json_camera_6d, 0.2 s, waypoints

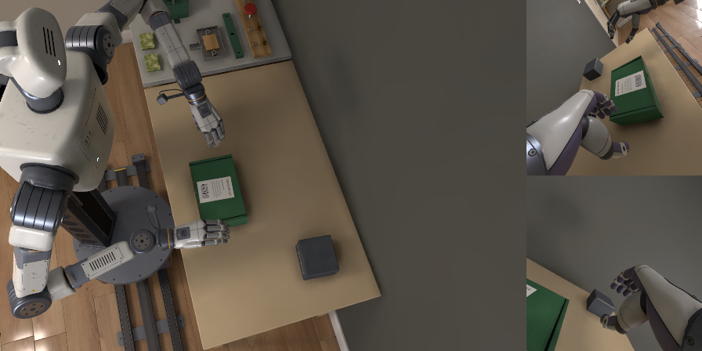R -135 168 1362, 71 17 69, 69 -37 -62, 50, tips 15 14 124, 21 79 125, 4 79 125, -12 79 122, -27 81 109. L -191 -132 1492, -5 43 90, -56 -76 33, 60, tips 15 -9 124, 21 -84 126, 4 -85 125, -12 -85 122, -27 -87 109. Base. Camera 2268, 8 -39 -92
{"right": {"position": [-0.135, 0.168, 1.362], "rotation": [-0.153, -0.913, 0.378, 0.692, -0.372, -0.619], "gripper": 0.050, "thumb": [0.015, 0.014, 0.124], "index": [0.021, 0.079, 0.125], "middle": [0.004, 0.079, 0.125], "ring": [-0.012, 0.079, 0.122], "little": [-0.027, 0.081, 0.109]}, "left": {"position": [-0.191, -0.132, 1.492], "rotation": [-0.826, 0.490, -0.278, -0.561, -0.759, 0.331], "gripper": 0.060, "thumb": [0.015, -0.009, 0.124], "index": [0.021, -0.084, 0.126], "middle": [0.004, -0.085, 0.125], "ring": [-0.012, -0.085, 0.122], "little": [-0.027, -0.087, 0.109]}, "base": [0.000, 0.000, 0.000]}

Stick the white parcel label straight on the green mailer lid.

{"done": true}
